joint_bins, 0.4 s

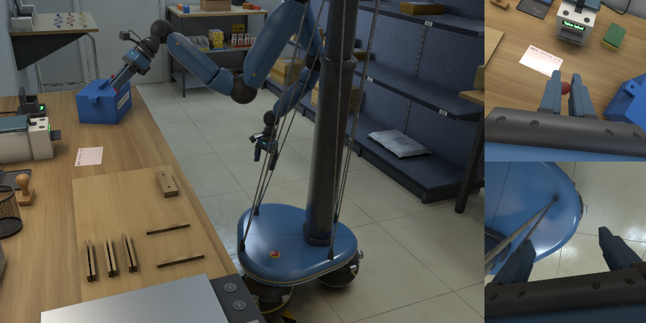R joints 0 -32 72 3 -34 137, 120 -208 527, 10 3 -99, 64 -77 4, 94. L joints -3 20 112 -23 -89 -157, 642 277 1046, 64 36 -68, 48 -88 -1, 16. Torso joints 680. Base. Camera 264 1638 1465, -2 -89 -45, -100 1 2

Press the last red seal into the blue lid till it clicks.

127 128 128 128 128 129 255 101 150 85 138 152 124 1 128 128 128 128
